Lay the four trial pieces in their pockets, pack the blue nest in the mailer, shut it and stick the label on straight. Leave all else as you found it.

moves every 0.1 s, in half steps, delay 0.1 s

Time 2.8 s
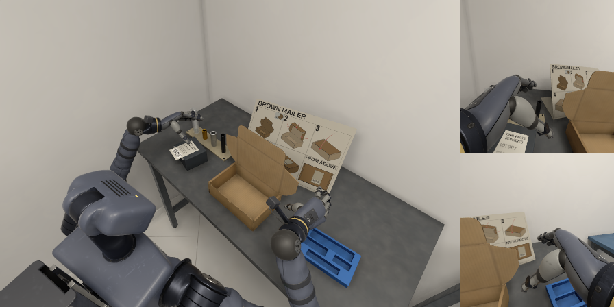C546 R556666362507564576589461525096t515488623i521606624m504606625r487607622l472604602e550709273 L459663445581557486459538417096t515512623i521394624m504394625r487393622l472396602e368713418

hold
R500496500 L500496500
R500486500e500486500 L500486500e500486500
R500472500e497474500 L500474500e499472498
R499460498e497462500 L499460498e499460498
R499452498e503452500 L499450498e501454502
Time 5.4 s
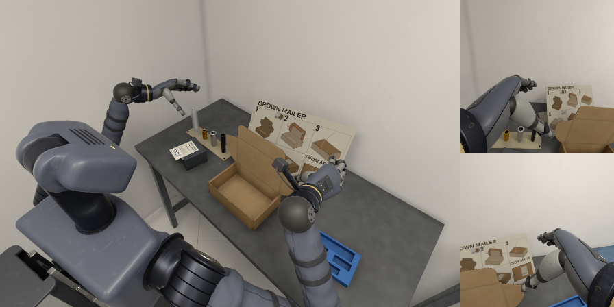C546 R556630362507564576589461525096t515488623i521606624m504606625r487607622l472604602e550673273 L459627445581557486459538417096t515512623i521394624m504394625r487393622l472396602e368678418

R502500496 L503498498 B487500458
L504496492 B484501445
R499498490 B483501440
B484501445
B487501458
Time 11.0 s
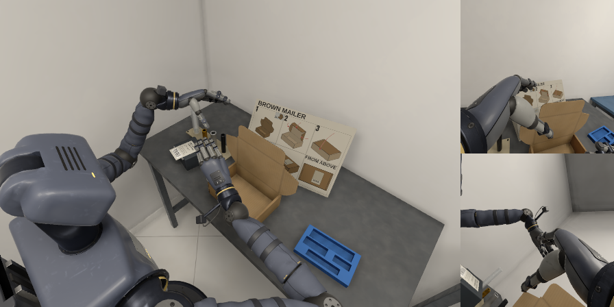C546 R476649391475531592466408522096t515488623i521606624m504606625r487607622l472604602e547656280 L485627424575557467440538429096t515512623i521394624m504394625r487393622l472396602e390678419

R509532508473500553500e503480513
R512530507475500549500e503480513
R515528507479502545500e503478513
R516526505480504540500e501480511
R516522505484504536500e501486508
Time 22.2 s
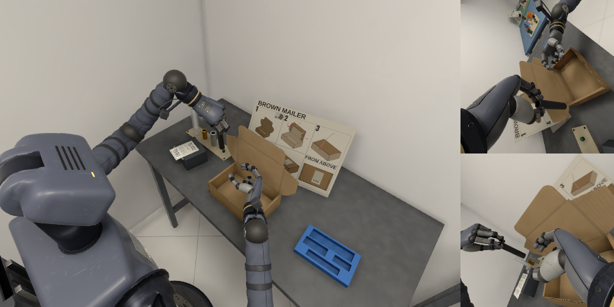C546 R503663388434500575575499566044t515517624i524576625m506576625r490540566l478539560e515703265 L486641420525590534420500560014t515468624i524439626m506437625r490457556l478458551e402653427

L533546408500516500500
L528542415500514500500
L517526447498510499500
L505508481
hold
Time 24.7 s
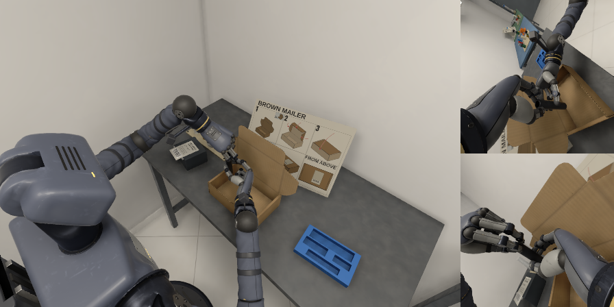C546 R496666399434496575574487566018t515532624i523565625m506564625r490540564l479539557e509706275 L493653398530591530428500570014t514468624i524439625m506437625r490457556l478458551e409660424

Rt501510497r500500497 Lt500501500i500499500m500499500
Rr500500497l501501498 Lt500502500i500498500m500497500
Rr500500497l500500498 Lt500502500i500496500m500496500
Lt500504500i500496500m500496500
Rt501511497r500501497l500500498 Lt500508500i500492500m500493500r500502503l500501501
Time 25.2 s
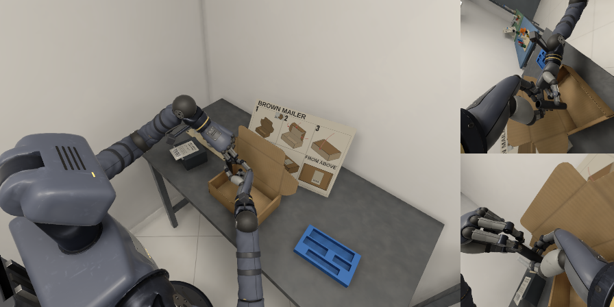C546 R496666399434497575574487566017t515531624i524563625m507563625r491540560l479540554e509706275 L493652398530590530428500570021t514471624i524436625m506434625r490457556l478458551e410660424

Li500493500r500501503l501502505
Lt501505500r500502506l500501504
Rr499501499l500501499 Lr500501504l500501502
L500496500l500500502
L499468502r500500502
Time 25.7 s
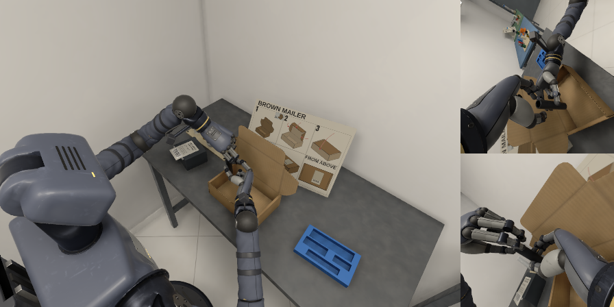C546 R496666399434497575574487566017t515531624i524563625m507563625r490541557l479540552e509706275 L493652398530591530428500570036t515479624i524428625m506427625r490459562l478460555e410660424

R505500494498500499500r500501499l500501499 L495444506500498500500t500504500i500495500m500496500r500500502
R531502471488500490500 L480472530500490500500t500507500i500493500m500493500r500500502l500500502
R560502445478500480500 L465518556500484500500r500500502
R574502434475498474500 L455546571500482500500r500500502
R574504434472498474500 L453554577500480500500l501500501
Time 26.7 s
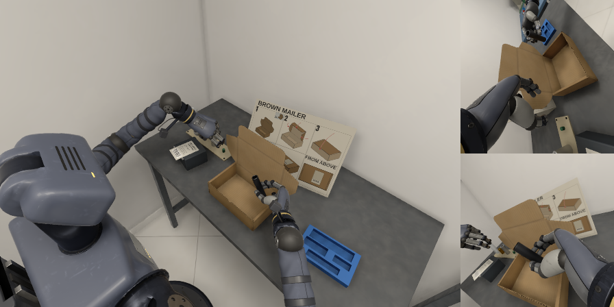C546 R523670374438541567570489571017t515531624i524563625m507563625r490542556l478542551e536676247 L478662426521591537413500549050t515486624i524421625m506420626r490459566l479461560e386665425

R568520439472496474500 L487546592500480500500
R566526441472496474500 L494544593500480500500
R568530442473498476500 L500544595503478500500
R565534442473498476500 L500544595503478500500
R565538442472498474500 L500544595500480500500
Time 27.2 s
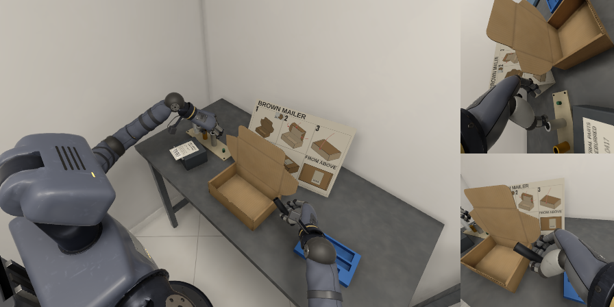C546 R544679355452573549565492575017t515531624i524563625m507563625r490542556l478542551e539660235 L475676455513591540405500530050t515486624i524421625m506420626r490459566l479461560e380667424

R564540444472500474500 L500544595500480500500
R564542444472500474500t503511497r500501500 L501540588503482500500
R564542444472498474500 L501524555503488500500
R564542444472498474500 L500506518
R562542442472498474500
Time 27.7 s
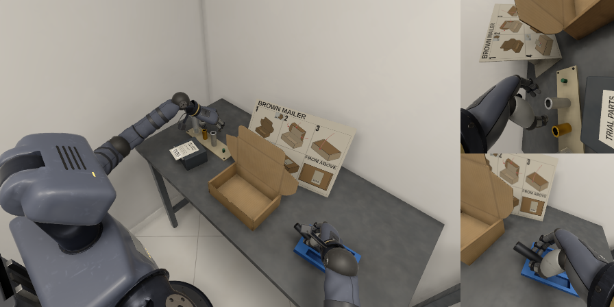C546 R562691339471592527563497578017t516531624i524563625m507563625r490543556l478542551e538654230 L475686475506591542401500516050t515486624i524421625m506420625r490459566l479461560e385668424

R557538446475498477500
R534524468484500485500
R512508489
Rt500511497
hold
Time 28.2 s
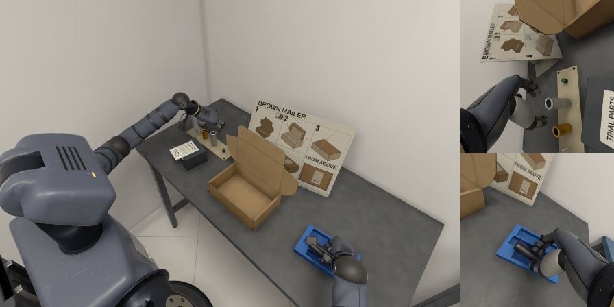C546 R572698329484598512562501578017t516531624i524564625m507563625r490543556l478542551e538652229 L475685475507590542401500516050t515486624i524421625m506420626r490459566l479461560e385668424

R499498502
hold
R499510502495500496500 L502510501t500498500i500501500m500501499
R499528502492500488500 L502530501t500493499i499503500m500504499r500500499l500500499
R500534503490498484500 L500546500497500500500t500498500i500501500m500501500r500501500l500499500
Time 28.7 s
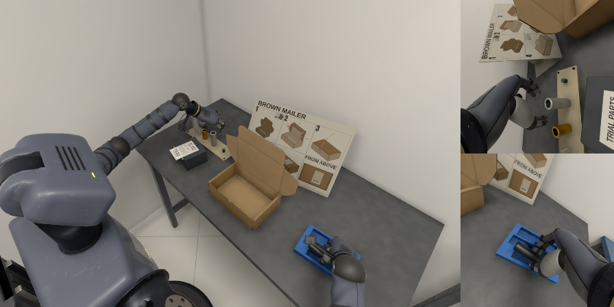C546 R572700329486599510563501578017t516531624i524563625m507563625r490543556l478542551e538653229 L475687475507590542401500516048t515485624i524422625m506421625r490459566l479461560e385669424

R500530503492498488500 L500550500t500495500i500502500m500503500r500500499l500500499
R503520500494500492500 L500536500t500495501i500506501m500506501r500500501l500500501
R503512497 L501516498t500489500i500511500m500511500
R500508497497500495500e502496501 Lt500491500i500512500m500511500
R498506499493500489500 L498500499t500497499i500502499m500502499r500500499l500500499
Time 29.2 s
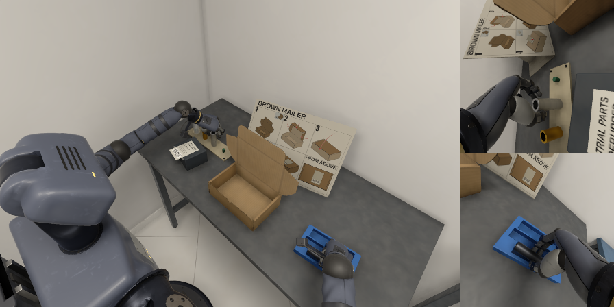C546 R573706329494600504562500578017t516531624i524563625m507563625r490543556l478542551e538656231 L475696475507591541401500516028t515474624i524431625m506431625r490460566l479461560e384672422

R497502503493500489500 Lt500493498i499502499m500502499r500500497l500500498
R497500503 Lt501489497i499503499m500503498l501500497
Rt500506499i499498499m500497499 Lr500500497
Rt501500500i500501500m500499500 Li500505499m500505499r500500497l501499497
Rt500498500i500502500m500501500 L500498500i500506499r500500497
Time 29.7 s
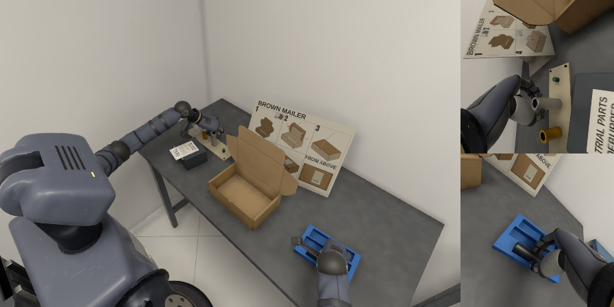C546 R573707330500600500562500578018t515530625i524564625m507563625r490543556l478542551e538656232 L475696475507591541401500516024t515471624i523432625m506433625r490460563l479461557e384672422

Rt500497500i500503500m500503500 Lr500500497l500500498
Rt500496500i500504500m500504500 Lt500491498r500500497l500500498
Rt500495500m500506500r500499502l500499501
Rt500497500i500502500m500505500r500498506l500498505 Lr500499497l500499498
Rr500499504l500499504
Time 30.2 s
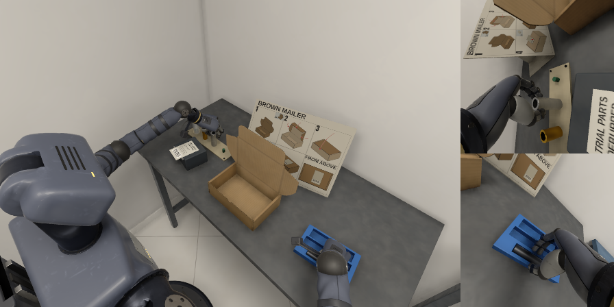C546 R573707330500600500562500578027t516526625i524568625m507567625r490543556l478541551e538656232 L475696475507591541401500516023t515472624i524433625m506433625r490460559l479460553e384672422

Rm500501500r500499502l501499506
Rr500500502 Lr499499499l500499499
Rm500499500l501499504 L500486500
Rr500500502 L500462500
R497484500t500492500i500508500m500508500r500500502l500500501 L500444490500502500500r500498499
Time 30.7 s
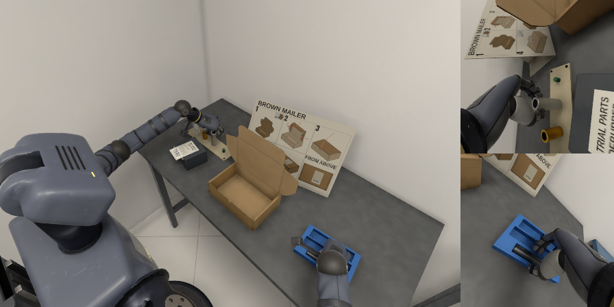C546 R573707330500600500562500578030t515524625i524569625m507570625r490541563l479539559e538656232 L475694475507591541401500516023t515472624i524433625m506433625r490458556l478458551e384672422

R495452503502500501500t500489500i500511500m499514500r500500502 L499442473500506500500
R483438512508502509500m500510500r500500502 L499444450500512500500
R466448526516502518500m500503500 L499446425500518500500
R453462539522502523500r500499501 L500446408500520500500
R449468544525502526500 L500448402500522500500
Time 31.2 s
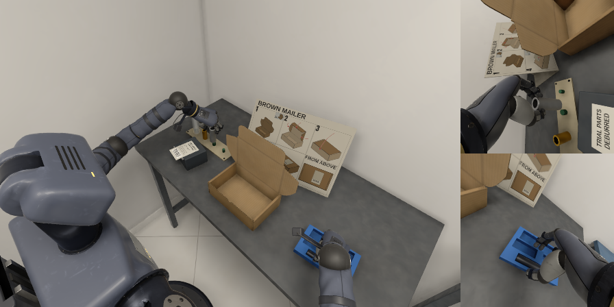C546 R567696334491599509563499578052t515514625i524580625m506581625r490541565l479539560e539654232 L475679462511591541403500526023t515472624i524433625m506433625r490457556l478458551e383668424

R446472544524504527500 L500448402498522499500
R445472545526504529500 L501448403498522499500
R443474544526504529500 L504450406499522502500
R443474544526502529500 L511454404499522502500
R446474544527502527500 L521462404497522500500
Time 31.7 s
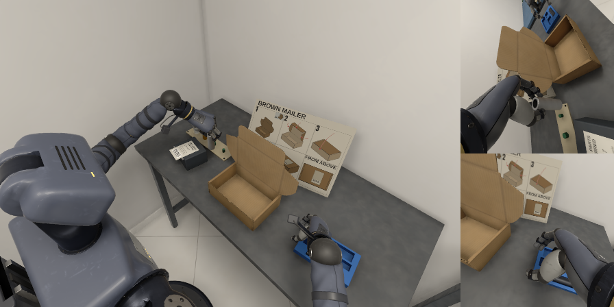C546 R552687347468589532566497575052t515513625i524580625m506580625r490540566l479539560e539657234 L476665436519590538410500545023t515472624i524433625m506433625r490457556l478458551e382666425

R446474544527504527500e500516510 L532466407498522499500
R445474545526504529500e500518513 L540472406500522500500
R445474545526504529500 L547478407500522500500
R442476546527504527500 L553480409499522502500
R443476544527504527500 L556482409499522502500
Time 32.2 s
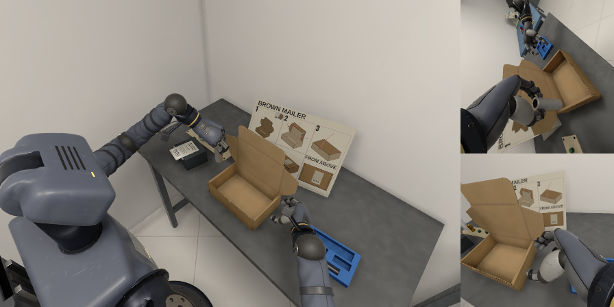C546 R538680359450570551569497572052t515513625i524580625m506580625r490540566l479539560e539662237 L485658413526590534420500560023t515472624i524433625m506433625r490457556l478458551e396663425

R445476545527502527500 L544486430500518500500
R444476547526502529500 L519492467
R441476547526504529500 L502498494t502491498m500505498
R438476548527504527500
R441476547527504527500
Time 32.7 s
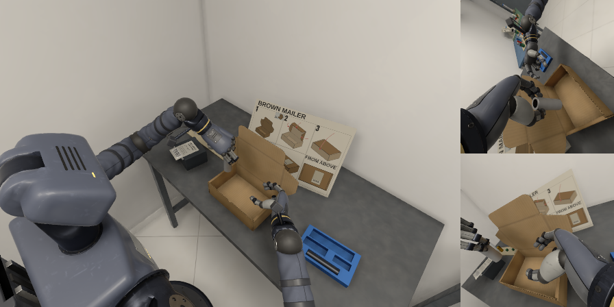C546 R522673372437540567572497569052t515513625i524580625m506580625r490540566l479539560e536675246 L494655398529591531428500569023t515472624i524433625m506433625r490457556l478458551e409661423

R442476546526504529500 L500500500498500499500
R442476546526504529500
R441478547524504527500
R454482537519504521500
R478492518
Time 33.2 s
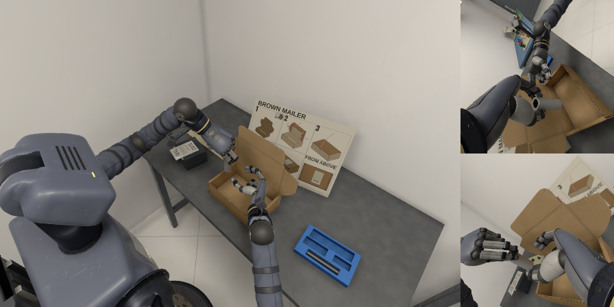C546 R505664387434504575575500566052t515513625i524580625m506580625r490540566l479539560e522697261 L493655398530591530428501570023t516472624i524433625m506434625r490457556l478458551e408662423

R496498502503500503500
Lt499490498m500504499
hold
R490500512501500498500t500502500i500499500m500499500
R474500528503500497500t500507499i500497500m500497499r500500499l500500499
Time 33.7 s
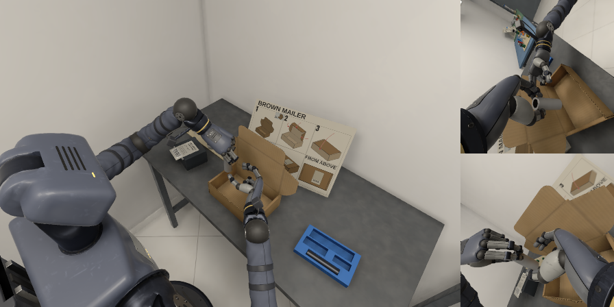C546 R503663388434500575575500566052t515513625i524580625m506580625r490540566l479539560e518701264 L494655398530591530428501570023t515472624i524433625m506433625r490457556l478458551e408662423

R464500541504500495500t500502500i500499500m500499500r499500500l501500500
R462500544505500497500t500505500i500497500m500497500l500500499
R471500533504500498500t499500500i500498500r500500501l500500501
R485500516t500503500l500500501
Rt500498500
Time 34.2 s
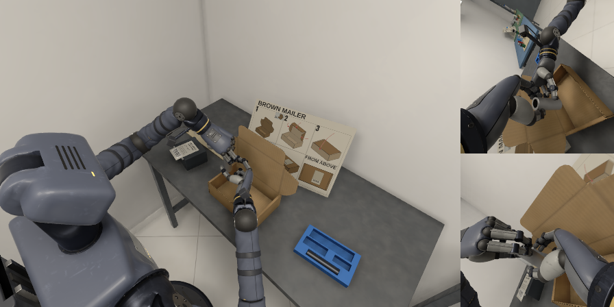C546 R495663398434499575575496566043t515519624i524576625m506577625r490540566l479539560e511705275 L493655399530591530428501569023t515472624i524433625m506433625r490457556l478458551e408662423

L501498498
Rt500507500i500492500m500492500
Rt500512500i500488500m500488500
Rt500511500i500489500m500489500
Rt500503499i500498499m500499499r500500499l500500499
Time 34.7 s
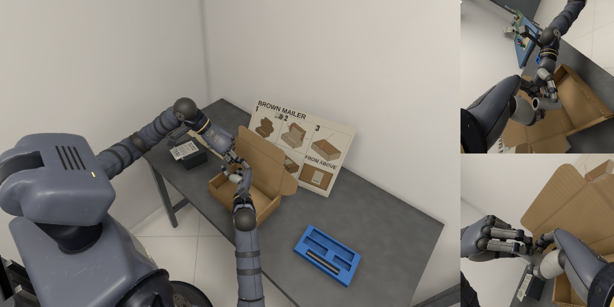C546 R495663398434499575575496566030t515524624i524569625m506569625r490540566l479539560e510706276 L494655398530591530428501569023t515472624i524433625m506433625r490457556l478458551e408662423

Rt500507498i499498499m500499499r500500497l500500497 Lt502491497i499505498
Rt501510497i499497498m500497498l501500497
Ri499496499r500500497l501501497 Lt501495499i499503499m500502499
Rt501510498i499494499m499494498r500500497l501501497 Lt499500500i500500501m500500501
Rr500500497 Lt499501500i500499500m500498500
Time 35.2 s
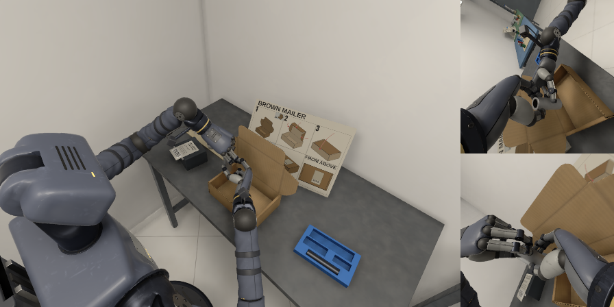C546 R495663398434499575575496566026t515527624i524568625m507568625r490540562l479540556e510706276 L494655398530591530428501570024t516472624i524433625m506433625r490457556l478458551e408662423

Rr500500497l500500498 Lt499502500i500497500m500497500
Rm500495499r500500497l500500498 Lt500504500i500496500m500496499
Lt500508500i500493500m500493500r500501502l500501501
Rm500496499r500501498l500501498 Lt500508500i500494500r500504503l500502504
Lr500501505l500501503
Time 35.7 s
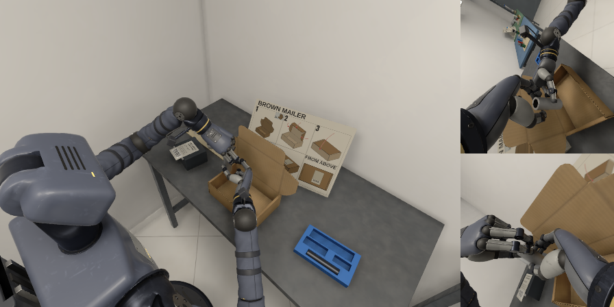C546 R495664398434499575575496566025t515527624i523567625m506567625r490540558l479540553e510706276 L493655398530591530428501569037t515479624i524426625m506426625r490458557l478459552e408662423

Lr500501503l501501505
Rr499501499l500501499 Lr500499505
L499482502t500501500m500499500l501501504
L498452506l500500502
R516504487495500493500r500502499 L490450525500494500500r500500502
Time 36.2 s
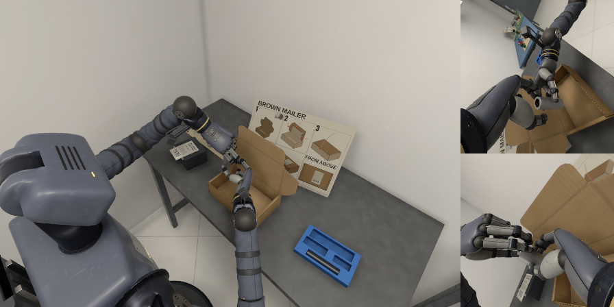C546 R495664398434499575575496566025t515527624i523567625m506567625r490541557l478542551e510706276 L493652399530591530428501569044t515483624i524424625m506424625r490459564l479461559e409661423

R544514468484498482500e569456456 L478484559500486500500l500500501
R565522455476498475500e594432438 L471514587500482500500r500501501
R570526451475498474500 L467528597500480500500r500501501
R568528452475496474500 L466530599502478501500
R568526452475496474500 L465530597502478501500
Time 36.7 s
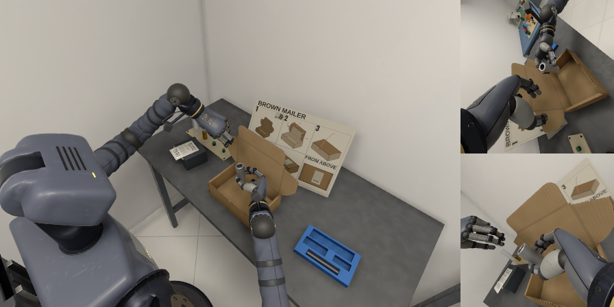C546 R509670388435524572573494568025t515527624i523567625m506567625r490543556l478542551e526694264 L487652418525591533419501559044t515483624i524424625m506423625r490460566l478461560e401659426

R569524450475496474500 L467530594501478498500
R569524450475496474500 L468534593501478498500
R568526452475496474500 L468540593502480501500
R568526455475498474500 L468544590502480501500
R568528455473498473500 L468550587500478500500
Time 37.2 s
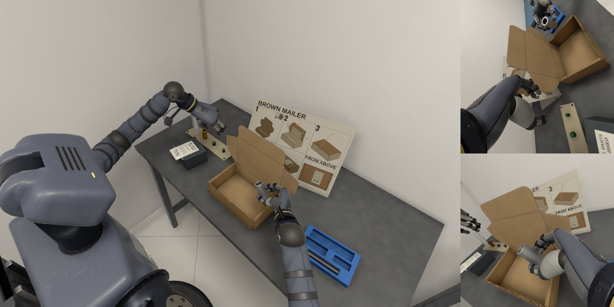C546 R527678374442555560569494572025t515527624i523567625m506567625r490543556l478542551e538673249 L478661444518591538409500541044t515483624i524424625m506423625r490460566l478461560e387662426

R566528453473496473500 L470556584500478500500
R566528453475496474500 L472560583502480501500
R566528453475498474500 L472560583503480500500
R566528453475498474500 L472560583501478498500
R565528455475496474500 L472562583500478500500
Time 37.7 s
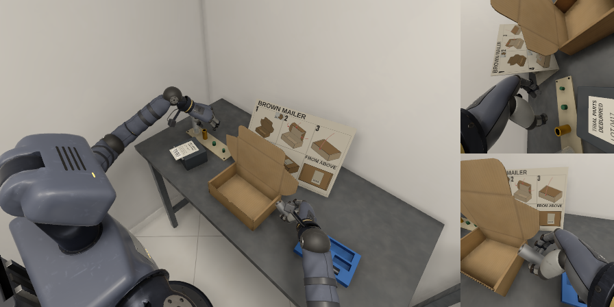C546 R544686362456578545566495575025t515527624i523567625m506567625r490543556l478542551e541663243 L471675465510591541403500524044t515483624i524424625m506423625r490460566l478461560e379666424

R565528455473496476500 L472562583502478501500
R565528455473498473500 L473562581502480501500
R566528453473498473500 L480548563501484498500
R565530455475498474500t500510498i500495499 L490522531
R550524464480498481500
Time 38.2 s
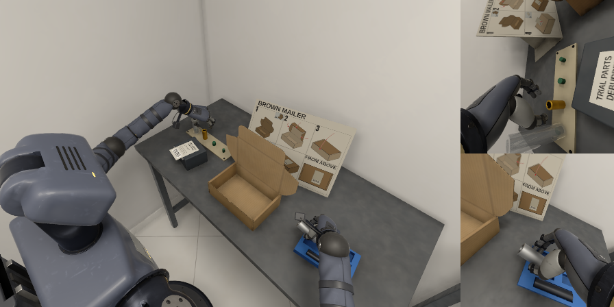C546 R565696347478596520563499578025t515527624i523567625m506567625r490543556l478542551e542658240 L463692487503591542400501505044t515483624i524424625m506423625r490460566l478461560e379669423

R525510482490498490500 L500498497502500501500
L500498497
hold
R497498500
R497508500498500496500 L500510500t500498500i500501500m500501500
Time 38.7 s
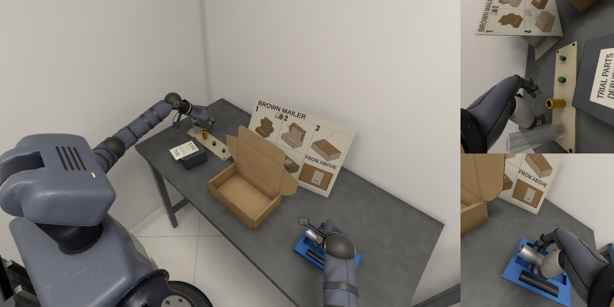C546 R570698343484598513562500578025t514527624i524567625m506567625r490543556l478542551e542658240 L463692487502590543400500505044t515483624i524424625m506423625r490460566l478461560e379669423

R498524499492500491500 L500528500t501493500i499503500m500503500r500500499l501500499
R497530500490500490500 L500542500t500499500i500501500m500501500r499500500l501500500
R499524502492500491500 L500544500498500499500t500495500i500503500m500503500r500500499l500500499
R501518498495500493500 L498534499t500495500i500507500m500507500r500500501l500500501
R503512497 Lt500490500i500512500m500512500
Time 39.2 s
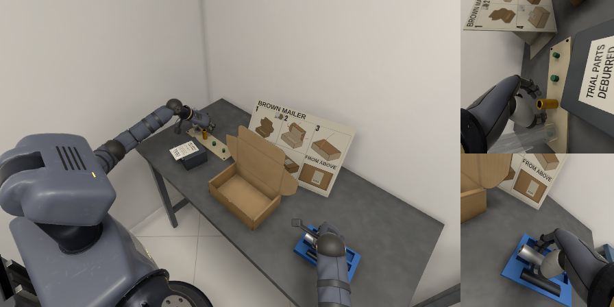C546 R570704343491599507562500578025t514527624i524567625m506567625r490543556l478542551e542659242 L463700487502591542400500505036t515478624i524427625m506426625r490460565l479461559e379672422

R503508497 L501502498t500495500i500506500m500506500l501500500
R503506497498500496500 L501500498t500496499m500502499r500500499l500500499
R500506500494500492500 Lt501492498i499503499m500503498r500500497l500500497
R496506502490500490500e504498511 Lt501489497i499504498m500504498l501500497
R495504503492500488500 Lr500500497
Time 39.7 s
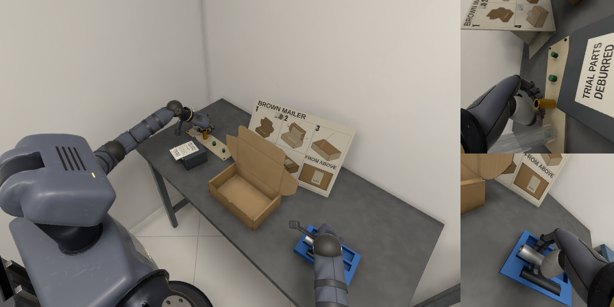C546 R571706343496600503562500578025t514527624i524567625m506567625r490543556l478542551e542660242 L463701487503591542400500505020t515470624i523435625m506435624r490460564l479461558e379672421

Li500504499m500504499r500500497l501499497
Rt501505499i500498499m500497499 Lt500492498r500500497
Rt501500500i500501500m500499500 Li499505499r500500497l500500498
Rt500498500i500502500m500501500 Lr500499497l500500498
Rt500498500i500503500m500503500
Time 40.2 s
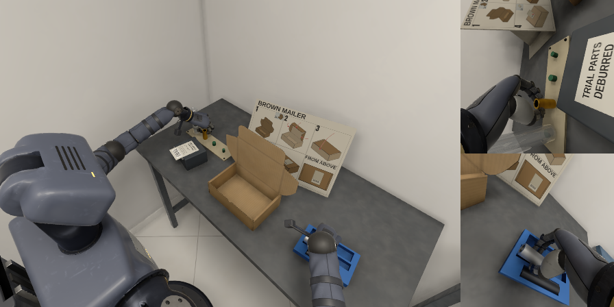C546 R570707343500600501562500578027t514526624i524568625m506567625r490543556l478542551e542660244 L463701487503591542400501505019t515469623i524435625m506435625r490460560l479460554e379672421

Rt500497500i500504500m500505500 Lt501491498m500504499r500499498l500499498
Rt500495500i500504500r500499502l500499501
Rm500503500r500497503l500500503
Rt501496500r500499505l500499504 Lr500499499l500499499
R500500500t501496500r500499503l501497504
